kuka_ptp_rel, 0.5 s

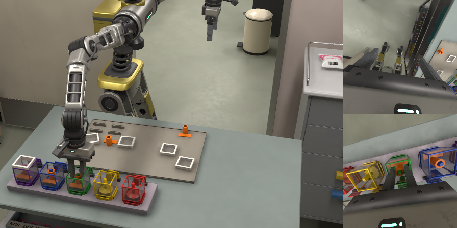R joints 21 108 -84 46 -32 60 17, 89 -796 88, 0 -11 -99, -100 0 0, 26. L joints 121 3 -95 78 -59 94 -106, 400 -53 307, 0 0 -100, 0 -100 0, 110. Torso joints 458. Base. Camera 676 -1867 1123, -20 80 -56, 97 24 0

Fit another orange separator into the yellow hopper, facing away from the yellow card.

R: PTP_REL {A1 -1.67, A2 4.61, A3 3.64, A4 3.30, A5 -1.21, A6 2.26, A7 1.54}
L: PTP_REL {A1 0.00, A2 -0.05, A3 -0.01, A4 -0.08, A5 0.00, A6 0.02, A7 -0.03}
